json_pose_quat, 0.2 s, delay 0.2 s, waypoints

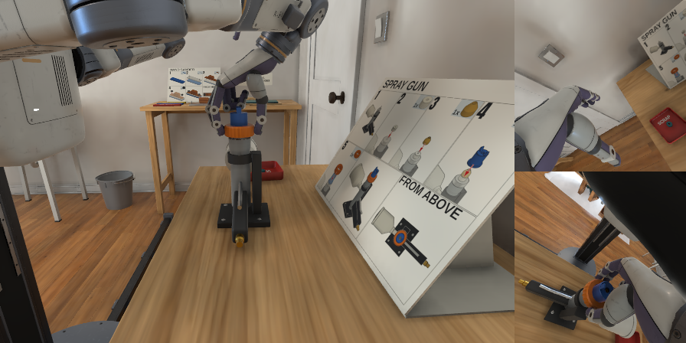R 490 -57 182, 0 0 -100, -100 8 0, 51, tips 15 13 125, 24 79 126, 6 79 125, -10 40 66, -21 39 60. L 537 321 378, 0 0 -100, -100 0 0, 96, tips 15 12 123, 21 -106 124, 4 -106 125, -13 -107 122, -28 -104 102. Camera 505 -605 276, 3 95 -31, 100 -3 -1
{"right": {"position": [0.490, -0.057, 0.182], "rotation": [0.000, 0.679, -0.734, -0.001], "gripper": 0.051, "thumb": [0.015, 0.013, 0.125], "index": [0.024, 0.079, 0.126], "middle": [0.006, 0.079, 0.125], "ring": [-0.010, 0.040, 0.066], "little": [-0.021, 0.039, 0.060]}, "left": {"position": [0.537, 0.321, 0.378], "rotation": [0.001, 0.708, -0.707, 0.000], "gripper": 0.096, "thumb": [0.015, 0.012, 0.123], "index": [0.021, -0.106, 0.124], "middle": [0.004, -0.106, 0.125], "ring": [-0.013, -0.107, 0.122], "little": [-0.028, -0.104, 0.102]}}

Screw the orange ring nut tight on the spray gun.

{"right": {"rotation": [0.000, 0.678, -0.735, 0.000], "gripper": 0.031, "thumb": [0.018, 0.049, 0.115], "index": [0.022, 0.063, 0.123], "middle": [0.006, 0.063, 0.121], "ring": [-0.010, 0.040, 0.064], "little": [-0.020, 0.040, 0.056]}}
